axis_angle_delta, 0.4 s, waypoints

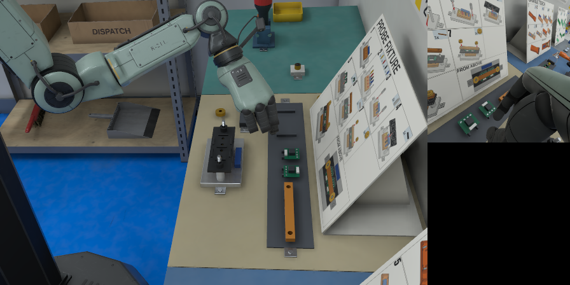R 570 274 97, 20 17 -97, 64 -77 0, 4, tips 20 39 147, 22 71 148, 8 53 88, -13 48 78. Camera 841 -585 771, -34 71 -62, 92 37 -8

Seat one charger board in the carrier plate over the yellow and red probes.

position: 3.2 1.2 -2.7; rotation: 0.11 -0.18 -0.98 22.0; gripper: 0.2; thumb: 0.0 0.5 0.0; index: 0.0 -0.3 0.0; middle: 0.0 -0.1 0.0; ring: 0.0 0.1 0.1
